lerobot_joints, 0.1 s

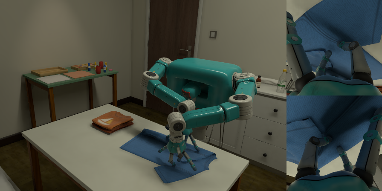R joints 94 2 -87 72 90 -76 -96, 385 114 16, 1 0 -100, -100 -7 -1, 22, tips 0 -18 123, 95 0 110, 0 18 123, -90 0 114. L joints 82 36 -81 65 -83 84 43, 545 182 26, -15 -1 -99, 99 -1 -15, 22, tips 0 18 123, 96 0 109, 0 -18 123, -96 0 109. Torso joints 372. Base. Camera 1326 646 655, -71 -62 -33, -66 75 3
{"right_j1.pos": 93.7, "right_j2.pos": 1.7, "right_j3.pos": -86.8, "right_j4.pos": 71.6, "right_j5.pos": 89.7, "right_j6.pos": -76.0, "right_j7.pos": -95.7, "right_grip.pos": 17, "right_thumb_x.pos": 0.0, "right_thumb_y.pos": -17.7, "right_thumb_z.pos": 123.2, "right_index_x.pos": 95.0, "right_index_y.pos": 0.0, "right_index_z.pos": 109.7, "right_middle_x.pos": 0.0, "right_middle_y.pos": 17.7, "right_middle_z.pos": 123.5, "right_ring_x.pos": -89.7, "right_ring_y.pos": 0.0, "right_ring_z.pos": 114.0, "left_j1.pos": 82.2, "left_j2.pos": 36.3, "left_j3.pos": -80.9, "left_j4.pos": 64.6, "left_j5.pos": -83.2, "left_j6.pos": 84.3, "left_j7.pos": 43.0, "left_grip.pos": 17, "left_thumb_x.pos": 0.0, "left_thumb_y.pos": 17.7, "left_thumb_z.pos": 123.4, "left_index_x.pos": 96.0, "left_index_y.pos": 0.0, "left_index_z.pos": 108.6, "left_middle_x.pos": 0.0, "left_middle_y.pos": -17.8, "left_middle_z.pos": 123.3, "left_ring_x.pos": -96.0, "left_ring_y.pos": 0.0, "left_ring_z.pos": 108.6, "t1.pos": 372.2, "forward.pos": 0.0, "left.pos": 0.0, "turn_left.pos": 0.0}

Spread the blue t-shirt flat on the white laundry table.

{"right_j1.pos": 93.6, "right_j2.pos": 1.6, "right_j3.pos": -86.9, "right_j4.pos": 71.6, "right_j5.pos": 89.7, "right_j6.pos": -75.9, "right_j7.pos": -95.6, "right_grip.pos": 20, "right_thumb_x.pos": 0.0, "right_thumb_y.pos": -17.4, "right_thumb_z.pos": 122.7, "right_index_x.pos": 96.7, "right_index_y.pos": 0.0, "right_index_z.pos": 108.8, "right_middle_x.pos": 0.0, "right_middle_y.pos": 21.7, "right_middle_z.pos": 124.5, "right_ring_x.pos": -93.5, "right_ring_y.pos": 0.0, "right_ring_z.pos": 110.6, "left_j1.pos": 83.4, "left_j2.pos": 37.5, "left_j3.pos": -80.7, "left_j4.pos": 66.5, "left_j5.pos": -84.2, "left_j6.pos": 83.7, "left_j7.pos": 44.3, "left_grip.pos": 17, "left_thumb_x.pos": 0.0, "left_thumb_y.pos": 17.5, "left_thumb_z.pos": 123.7, "left_index_x.pos": 96.3, "left_index_y.pos": 0.0, "left_index_z.pos": 108.3, "left_middle_x.pos": 0.0, "left_middle_y.pos": -17.5, "left_middle_z.pos": 122.6, "left_ring_x.pos": -96.8, "left_ring_y.pos": 0.0, "left_ring_z.pos": 108.8, "t1.pos": 372.1, "forward.pos": -0.2, "left.pos": 0.0, "turn_left.pos": 0.0}
